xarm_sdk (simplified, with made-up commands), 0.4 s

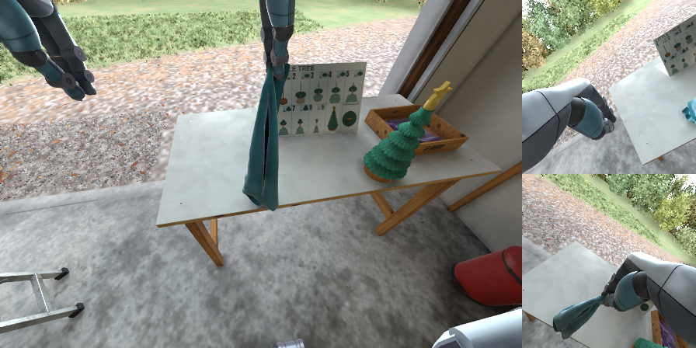R 566 -106 438, 0 1 -100, 100 5 0, 0, tips 19 50 154, 30 60 154, 5 64 154. L 571 232 425, 0 -3 -100, -100 3 0, 0, tips 20 -51 152, 31 -65 155, 5 -64 155. Base. Head -10 50. Camera 218 -14 564, 63 -11 -77, -18 -98 0
right.set_servo_cartesian([566.5, -105.6, 438.2, 179.7, -0.7, 92.6])
right.set_gripper_position(0)
right.move_thumb(18.9, 50.1, 153.8)
right.move_index(30.4, 60.2, 154.2)
right.move_middle(5.1, 63.7, 154.3)
left.set_servo_cartesian([571.2, 232.2, 424.9, 180.0, -1.7, -91.5])
left.set_gripper_position(0)
left.move_thumb(19.6, -51.4, 152.2)
left.move_index(30.7, -64.8, 154.6)
left.move_middle(5.4, -63.8, 154.5)
base.move(0.0, 0.0, 0.0)
head.move(-10.4, 50.5)

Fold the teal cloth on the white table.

right.set_servo_cartesian([561.2, -106.8, 434.2, 179.9, -0.3, 90.5])
right.move_thumb(26.0, 87.8, 135.7)
right.move_index(28.0, 38.0, 142.8)
right.move_middle(6.7, 52.0, 148.1)
left.set_servo_cartesian([567.8, 235.5, 429.9, 180.3, 0.3, -90.5])
left.move_thumb(20.5, -53.8, 151.3)
left.move_index(30.5, -63.7, 154.1)
left.move_middle(5.5, -63.2, 154.3)
base.move(0.1, -0.1, 0.0)
head.move(-10.3, 50.5)
